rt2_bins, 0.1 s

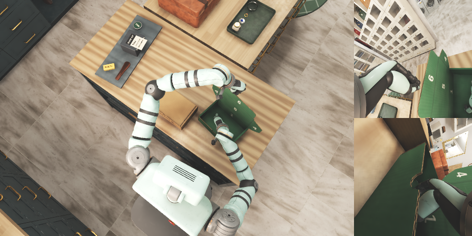R 495 40 15, 33 -15 -93, 49 87 3, 55, tips 10 6 104, 16 73 105, 4 73 105. L 567 46 329, 2 -1 -100, -63 78 -2, 0, tips 11 -33 104, 18 -40 105, 4 -41 104. Base. Camera 76 -33 1444, 20 20 -96, 60 -80 -4

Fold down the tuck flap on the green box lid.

0 128 128 128 128 128 128 82 128 128 128 128 128 128 128 128 128 129 128 128 128 128 128 253 128 128 128 128 128 128 128 128 128 128 128 128
